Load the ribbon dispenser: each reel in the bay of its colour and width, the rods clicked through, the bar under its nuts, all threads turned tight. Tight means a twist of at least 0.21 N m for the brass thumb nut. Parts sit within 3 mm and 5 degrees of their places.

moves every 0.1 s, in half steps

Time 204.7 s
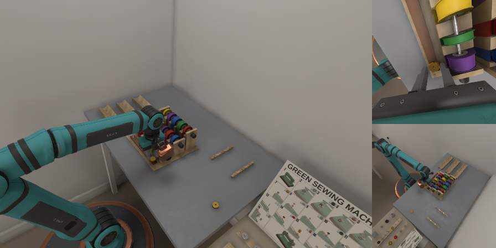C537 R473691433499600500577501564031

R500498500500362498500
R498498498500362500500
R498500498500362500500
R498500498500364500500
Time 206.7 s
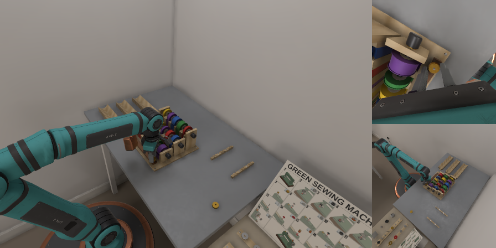C537 R474693433500600501484501401031

R498506500500470500489
R498502500500490500500
hold
hold
R498500500500504500500
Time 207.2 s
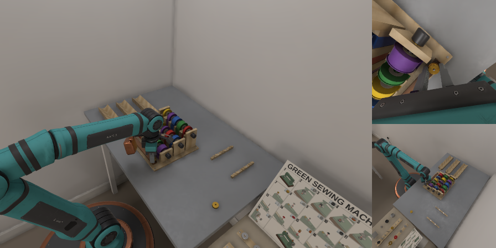C537 R474695433500600500504500400026

R498500500500534500490
R498500500500572500500
R498500500500608500500
R498500500500628500500
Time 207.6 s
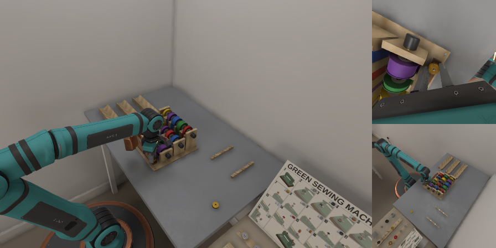C537 R474695433500600500480500402026

R498500500500638500500
R498500500500642500500
R498500500500644500500
R498500500500644500500
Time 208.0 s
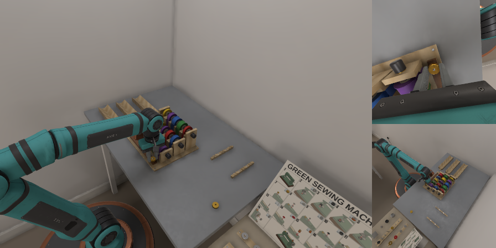C537 R473695433500600500410500456026

R498500500500644500500
R498500500502642500500
R498500500502642500500
R498500500500644500500
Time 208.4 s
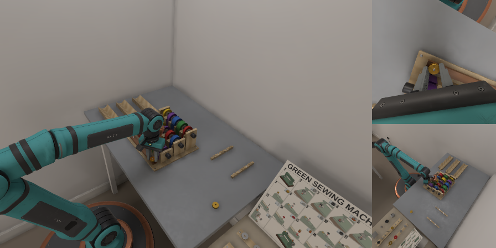C537 R473695433500600500407500536026

R498500500500644500500
R498500500500644500500
R500500500500644500500
R500500500500644500500
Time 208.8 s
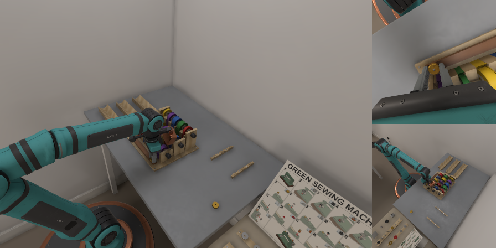C537 R473695433500600500456500590026

R500500500500642500500
R500500500500642498500
R500500500500642498500
R500500500500644500500
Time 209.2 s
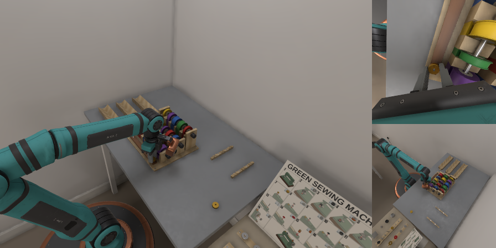C537 R473695433500600500546500589026

R500500500500644500500
R498500500500644500500
R498500500500644500500
R498500500500642500500
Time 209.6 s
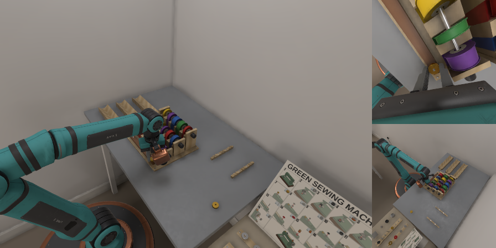C537 R473695433500600501597500525026

R500500500500636500500
R500500500500622500500
R498500500500586500500
R498500500500546500500
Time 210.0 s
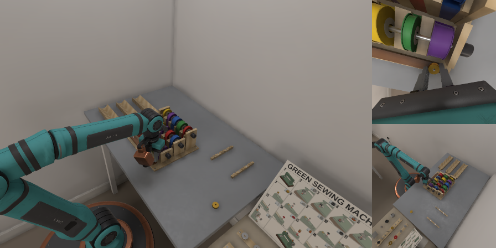C537 R473695433500600500592500460026

hold
hold
hold
hold
R498500500500500500510
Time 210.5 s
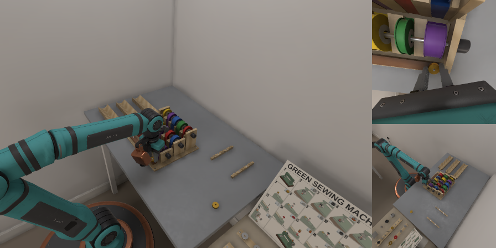C537 R473695433500600500586500449026

R498500500500500500505
hold
hold
R500492500500490500500
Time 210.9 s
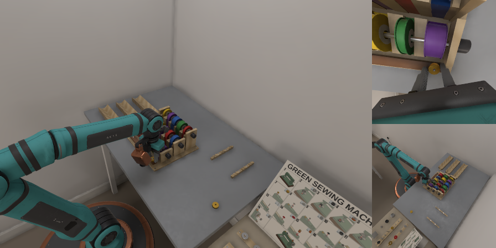C537 R473695433500600500586500449031

R500480500500468500500
R500472500500438500500
R498478500500404500500
R498488500500380500500
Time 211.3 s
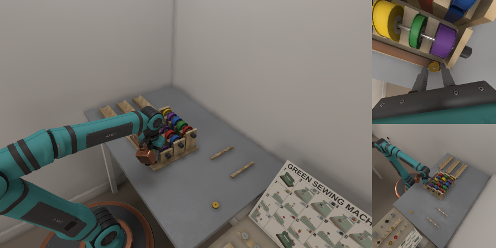C537 R474692433500600500595500469031

R498496500500368500500
R500498498500364500500
R500498498500362500500
R500498498500362498500
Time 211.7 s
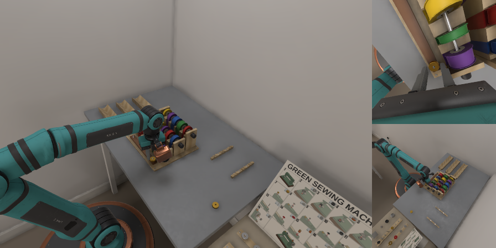C537 R474691433499600500586501552031

R498498500500362498500
R498498500500362498500
R498498500500362500500
R498500500500362500500
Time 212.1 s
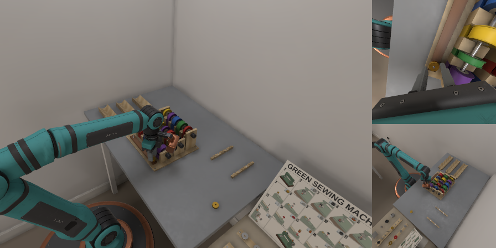C537 R473691433500600500522500598031

R500500500500362500500
R500500500500364500500
R500498500500364500500
R498498498500362500500
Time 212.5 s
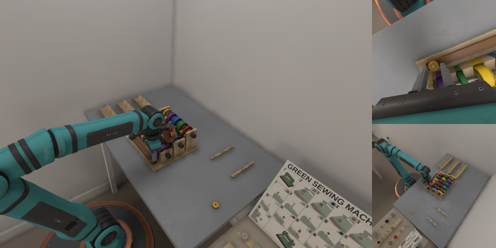C537 R474692433500600499445501584031

R498498498500362500500
R498498498500362502500
R500498500500362502500
R500498500500362502500
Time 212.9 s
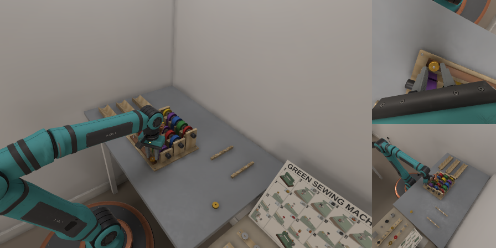C537 R473691433500600499402500518031

R500498500500362500500
R498498500500364500500
R498498500500364500500
R498502500500362500500
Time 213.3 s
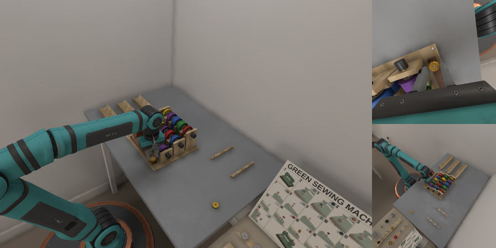C537 R473691433500600500419500442031

R500508500500362500500
R500514500500368500500
R500516500500388500500
R498516500498416500500
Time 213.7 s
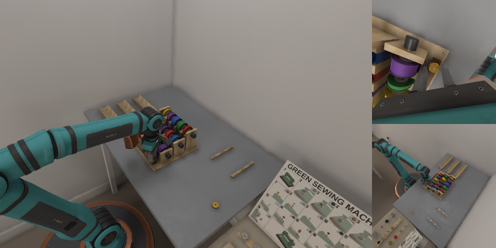C537 R474693433500600501482501402031

R498510500498450500500
R498504500500478500489
R498500500500494500500
hold
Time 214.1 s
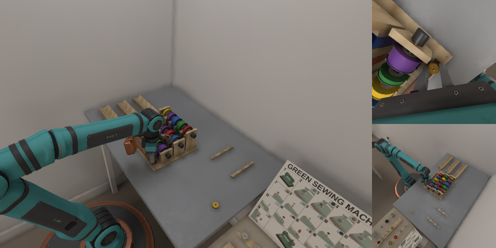C537 R474695433500600500504500400026

R498500500500500500500
R498500500500510500500
R498500500500538500490
R498500500500570500500
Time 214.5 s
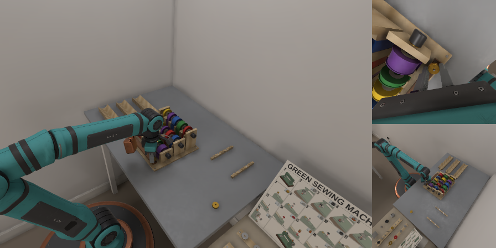C537 R474695433500600500492500400026

R498500500500604500500
R498500500500626500500
R498500500500638500500
R498500500500642500500
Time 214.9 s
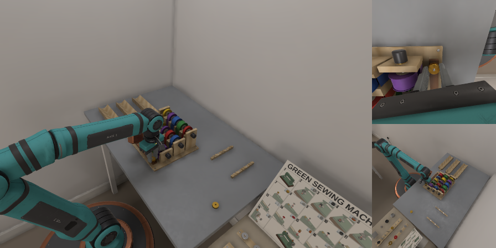C537 R473695433500600500436500423026

R498500500500644500500
R498500500500644500500
R498500500500644500500
R498500500500642500500
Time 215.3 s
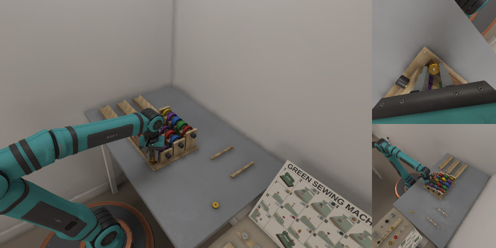C537 R473695433500600500400500507026

R498500500500642500500
R498500500500642500500
R498500500500644500500
R498500500500644500500
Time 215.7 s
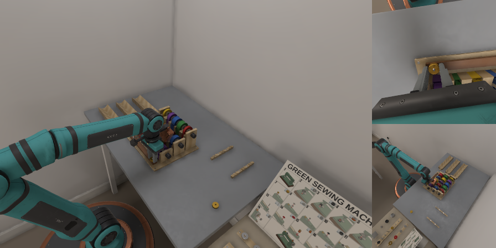C537 R473695433500600500438500578026

R500500500500644500500
R500500500500644500500
R500500500500644500500
R498500500500644500500
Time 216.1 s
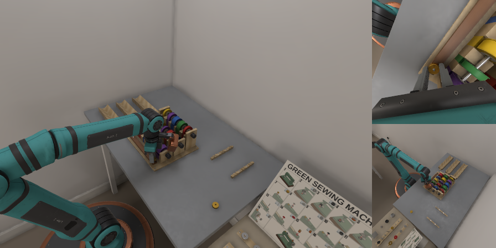C537 R473695433500600500517500599026

R498500500500644500500
R498500500500644500500
R498500500500644500500
R500500500500640500500
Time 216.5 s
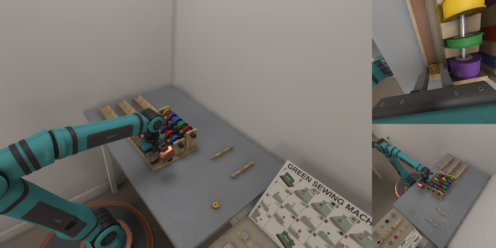C537 R473695433500600500584500554026

R500500500500632500500
R500500500500622500500
R498498500500610500490
R498498500500598502490
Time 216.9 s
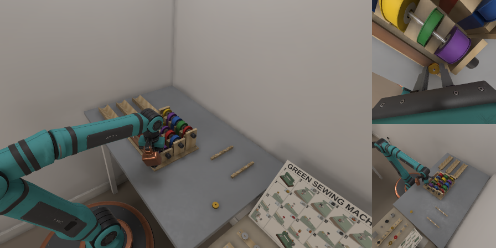C537 R473695433500600500599500487027

R498498500500588502490
R498498500500576502500
R498498500500550500500
R498498500500526500500
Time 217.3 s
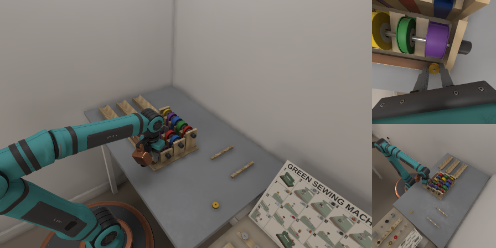C537 R474695433500600500587500450027

hold
hold
hold
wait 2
R498498500500500500510
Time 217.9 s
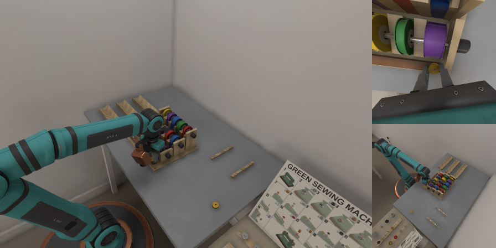C537 R474695433500600500586500448026

R498498500500500500505
hold
hold
R500496498
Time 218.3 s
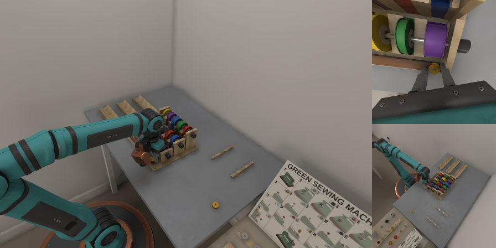C537 R473695433500600500586500448031

R500486498
R500468500
R498438500
R502416498
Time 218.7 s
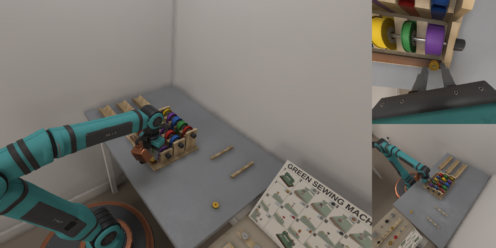C537 R474689433500600500586500448031

R514406489
R526414480500494500500
R535438472498476500500
R538462469498452500500
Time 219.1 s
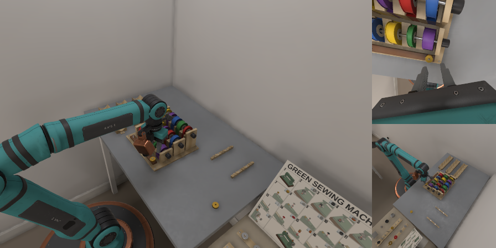C537 R478675430500600500589500455031

R538482469500420500500
R540492470500396500500
R540496468500382498500
R543500465500378498500
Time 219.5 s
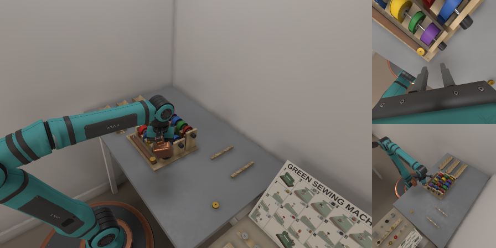C537 R485674425499600501599501512031

R545502463500378498500
R548504460500380498500
R552508459500380498500
R556510457500380498500
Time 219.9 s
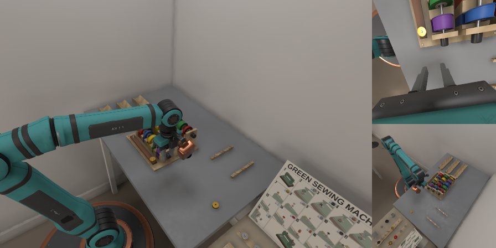C537 R493675418499600501568500573031

R557512454500380498500
R557510454500380498500
R557510452500380498500
R559510454500380498500
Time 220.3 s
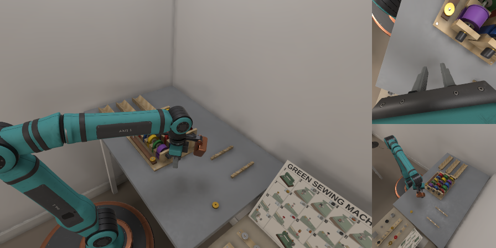C537 R503677411499600500505500600031

R559510452500380498513
R559512454500380498500
R557512452500380498500
R557512452500378498500
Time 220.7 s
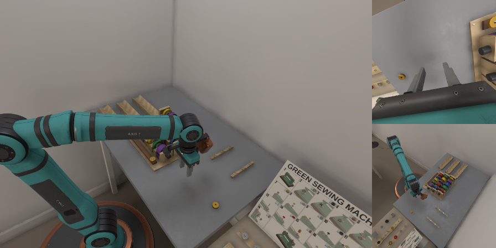C537 R512679404500600500446500584044

R559510452500376498500
R561510451498374500500
R561510451498374500500
R559512454498374500500
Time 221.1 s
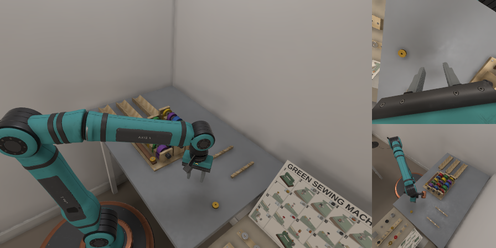C537 R524681395500600500402500518044

R555512455500374500500
R554510457500374500500
R550510460500372500500
R547510463500370498500
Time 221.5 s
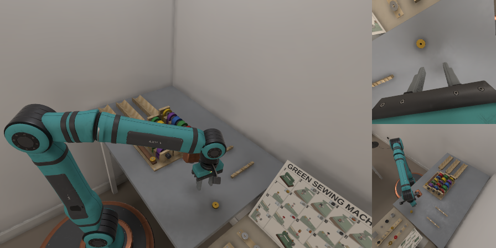C537 R533683388500600500415500447044

R543510465500368498500
R542510468500384498500
R540510468498408500500
R538518469498440500500
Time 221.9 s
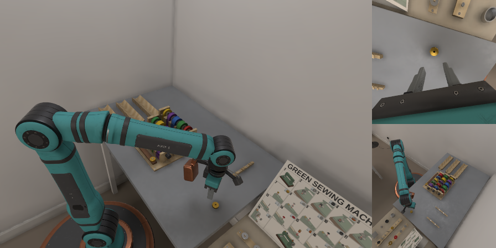C537 R540685382500600501464501407044

R536528469
R528532477
R515530486
R503518495
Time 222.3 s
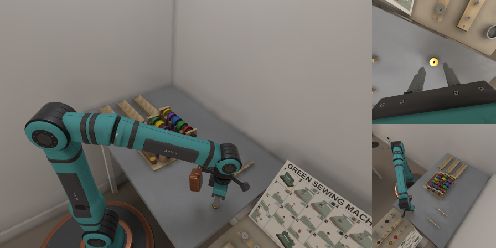C537 R545691379500600500472500404044

hold
R498502500
hold
hold
hold
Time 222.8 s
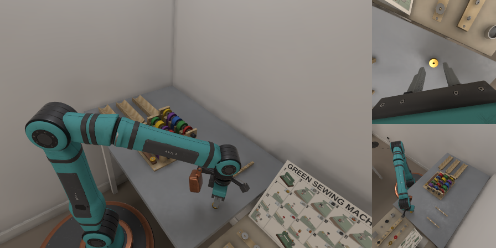C537 R545692379500600500472500404044

R498508500
R498520500
R498538500
R498548500
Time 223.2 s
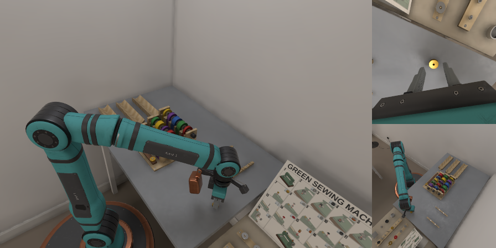C537 R545695379500600500472500404044

R498542500
R496530501
R496514501
R496506501500500500476
